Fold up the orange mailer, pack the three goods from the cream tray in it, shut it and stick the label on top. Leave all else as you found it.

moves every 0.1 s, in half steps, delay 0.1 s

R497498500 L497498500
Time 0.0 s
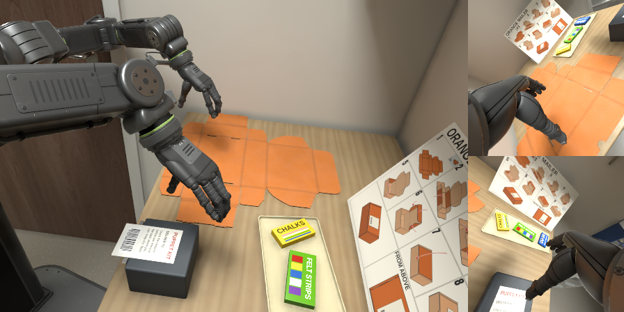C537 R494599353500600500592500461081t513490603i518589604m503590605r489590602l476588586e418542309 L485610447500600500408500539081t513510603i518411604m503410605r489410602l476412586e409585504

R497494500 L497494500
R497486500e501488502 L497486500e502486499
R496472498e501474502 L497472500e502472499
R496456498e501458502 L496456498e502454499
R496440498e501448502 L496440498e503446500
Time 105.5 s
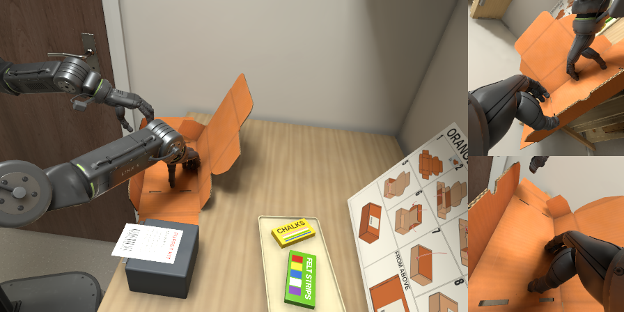C537 R476646422501600501531499595067t513499605i517579606m504579605r489581602l477582589e427591341 L443627446530595505406530483040t513487605i518434606m503434605r489434602l477432591e337603464

hold
hold
R498514494t499502500i500499500m499498501r500495501l500498501 Lt500499500i500501500m500501500r500501500l500502500
R495494494t499510500i500494500m500496500r500491500l500492503 Lt500498500i500502500m500502500r500505500l500505500
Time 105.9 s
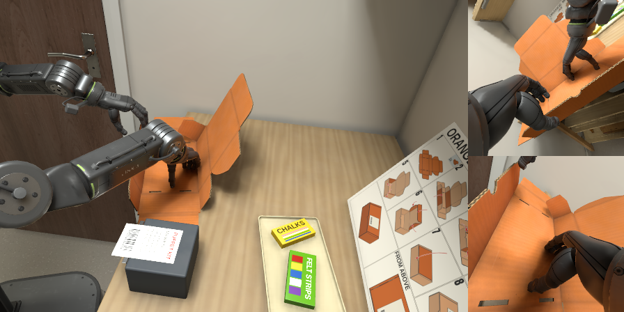C537 R476646422501600501531499595067t513499605i517579606m504579605r489580602l477581589e427591341 L442627445530595504406530483040t513487605i518435606m503435605r489434602l477432591e337603464

R491472492498502501500t500523499i500488500m500493500 L502500499t501490498i500505499m500503499
R486446486504510505500t502535496i500481500m500488500 Lt500498500i500503500m500502500r500502500
R481424480511520507500t503535492i500480498m500487499r500495500l500495500 Lt500494499i500504499m500502499r500502500
R476416471518532509500t503529489i500479495m500484498r500490500l500490500 Lt501484496i499509498m500506499
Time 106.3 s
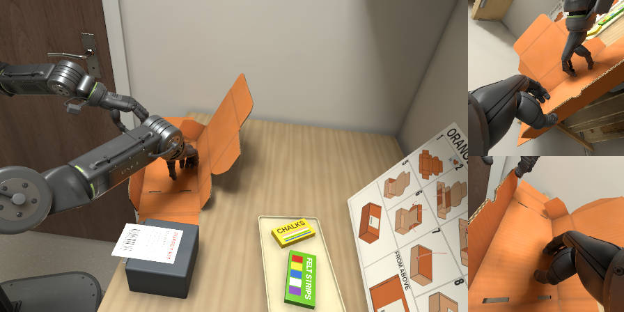C537 R475640421499600502535499594022t514530602i517561605m504568605r489572602l477573592e426592336 L443628445529595504406530483031t513482604i518439605m503437605r489438602l477437591e337603464

R473416465522540510500t498488503i501500500m500498501r500495500l500497500 Lt500498500i500501500m500501500
R470422465523544509500i500506501m500498501r500495500l500497500 Lt501490498i500505499m500503500
R469434466523546509500m500500502r500496500l500496500 Lt499510502i500496501m500499501
R472454476519538505500i500503501 Li500497501
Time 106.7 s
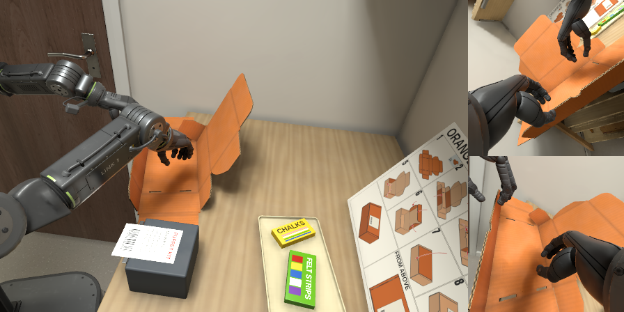C537 R470628416496599514555490583027t513521604i518560605m504562605r489564602l477566592e420595328 L442627445530595504406530483018t513473603i518444604m503440605r489439602l477437591e337603464

Rt500497500
hold
hold
R497500500
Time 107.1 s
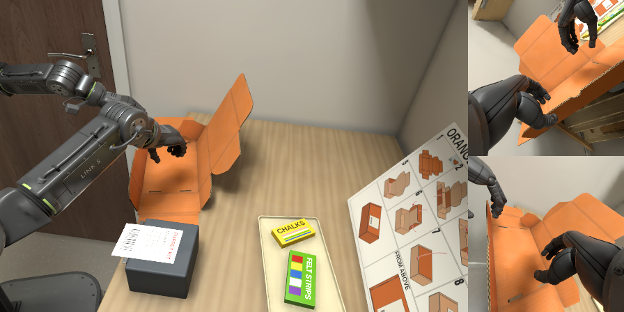C537 R468624415497598520563487576030t512518604i518561606m504561606r489561602l477563592e416597325 L442627445530595504406530483029t512482604i518440605m503440605r489439602l477437591e337603464

hold
R493498498503506500500 L499498498
R482496494507516499500 L499494498499498498500
R471492490513530500500 L500494500
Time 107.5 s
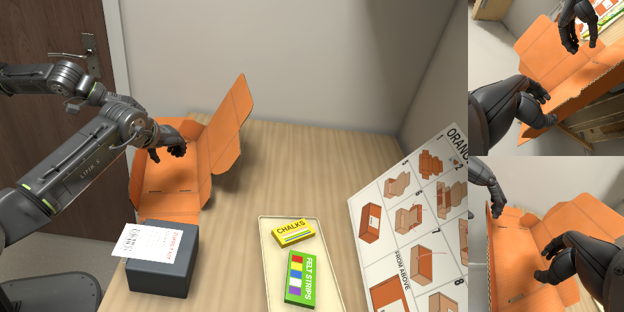C537 R468624414497598521565486574030t512518604i518561606m504560606r489561602l477563592e415598325 L443627445530595504406530483030t512482604i518440605m503440605r489439602l477437591e337603464

R458490488517540499500
R453488487517546499500 L497498500499498498500
R450488487519548497500 L497498500
R452492480521546500500
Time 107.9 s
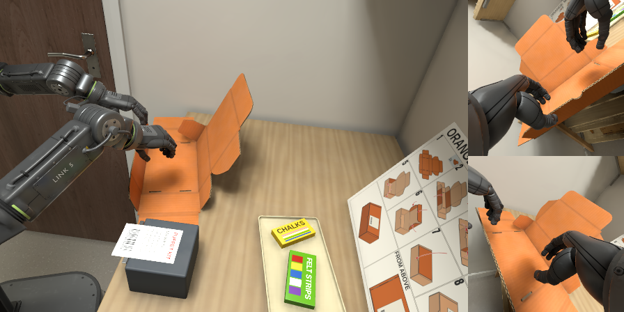C537 R461623413503595530580480556030t512518604i518561606m504560606r489561602l477563592e402604325 L443627445530595504407530481030t512482604i518440605m503440605r489439602l477437591e337603464

R454500470528536508500
R457510458533526517500
R461518447539516522500
R463524440542512525500
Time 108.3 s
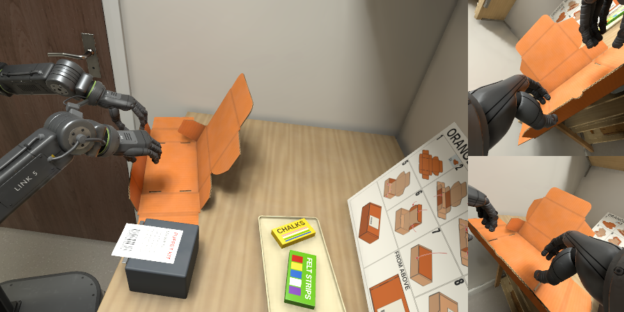C537 R455623408503589545590478538030t512518604i518561606m504560606r489561602l477563592e388606321 L443627446530595504407530481030t512482604i518440605m503440605r489439602l477437591e337603464

R463526437543510527500
R468530446538508523500 L502506499
R483536464526504515500 L506520501
R499544483 L510536499
